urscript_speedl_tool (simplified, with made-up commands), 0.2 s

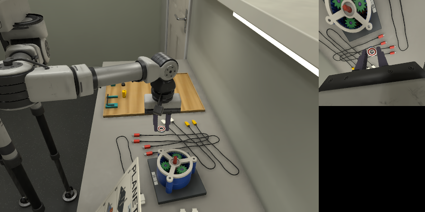R 19 511 583, 0 100 0, -100 0 -8, 27. Base. Camera 641, 1 59 81, 100 -2 0

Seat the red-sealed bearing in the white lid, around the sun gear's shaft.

speedl(in_tool([0.215, -0.072, -0.026, -0.01, -0.01, 0.02]), a=5)
rq_move(255)
set_base([0.000, 0.000, 0.00])
